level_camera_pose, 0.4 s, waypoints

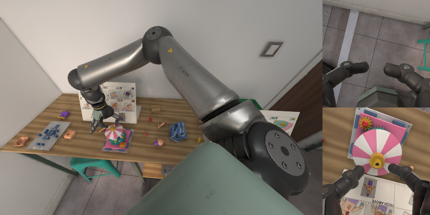R -282 506 352, 1 100 -1, -95 0 -31, 36, tips 0 -28 145, 23 98 133, 0 26 147, -23 103 129. L -605 605 -273, -45 89 -2, -5 -1 100, 20, tips 0 20 129, 23 -103 129, 0 -18 130, -23 -103 129. Base. Head -38 46. Camera 676, 0 72 69, 100 0 0
R430627338501600499405500469036t500500500i500500500m500500500r500500500 L349651182455589498495499600020t500500500i500500500m500500500r500500500 B500500500 E500500

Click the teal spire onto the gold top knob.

R445619345501600499405501469036i500502498r500499500 L349651182455589498495499600021t500501500i500500501 E501500
